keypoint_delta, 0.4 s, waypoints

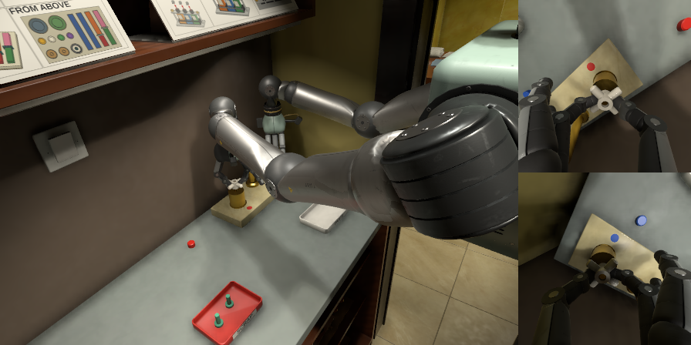R 11 548 1048, 1 100 1, -3 1 -100, 17, tips 0 -21 145, 23 78 144, 0 14 146, -23 79 145. L -128 546 867, 1 100 0, -99 1 -14, 19, tips 0 21 145, 23 -81 144, 0 -16 146, -23 -84 143. Base. Camera 664, -5 51 86, 100 9 0

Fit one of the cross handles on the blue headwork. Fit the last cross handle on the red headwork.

R500509500500500485501500515t500514495i500500500m500480491r500500500 L499509500516501503486501499t500491497i500500500m500516494r500495496 B500500500
